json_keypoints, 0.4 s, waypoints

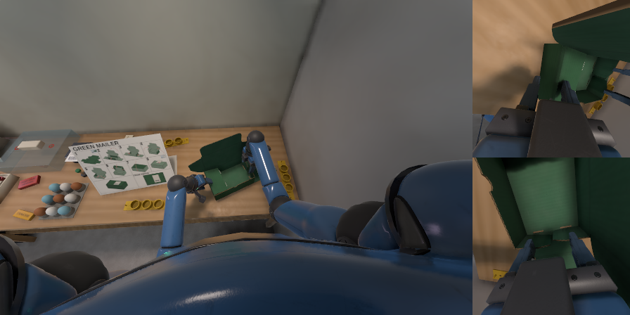R 512 -141 90, -5 10 -99, 96 29 -2, 70. L 434 98 90, 31 -38 -87, 26 -85 46, 45. Base. Camera 92 -9 868, 52 -8 -85, -15 -99 0
{"right": {"points": [517.9, -153.0, 209.0, 468.7, -154.1, 90.6, 555.1, -127.4, 89.0]}, "left": {"points": [396.8, 143.8, 195.0, 442.3, 70.7, 105.4, 425.5, 125.4, 75.5]}, "base": [0.0, 0.0, 0.000]}

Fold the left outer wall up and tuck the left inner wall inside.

{"right": {"points": [519.6, -153.3, 197.0, 467.3, -154.7, 79.9, 553.8, -127.8, 76.0]}, "left": {"points": [410.6, 103.4, 176.2, 459.1, 48.7, 76.4, 442.6, 103.1, 56.7]}, "base": [0.1, -0.1, -0.001]}
